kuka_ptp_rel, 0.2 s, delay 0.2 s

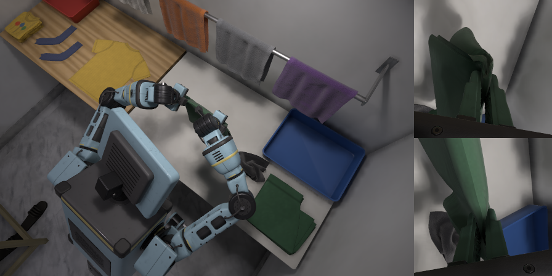R joints 136 25 -78 91 -103 95 -27, 609 -100 302, 50 1 -87, 87 1 50, 8. L joints 127 22 -64 91 66 -105 -29, 609 108 304, 50 0 -86, 86 1 50, 7. Torso joints 345. Base. Camera 264 -347 1267, 25 25 -94, 62 -78 -5

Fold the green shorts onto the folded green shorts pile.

R: PTP_REL {A1 -0.63, A2 0.07, A3 0.46, A4 0.22, A5 -0.50, A6 0.23, A7 -0.03}
R: GRIP(5.8)
L: PTP_REL {A1 -0.91, A2 -0.34, A3 1.11, A4 0.05, A5 -0.69, A6 -0.82, A7 -0.21}
L: GRIP(5.0)
SET_torso({t1 1.3})
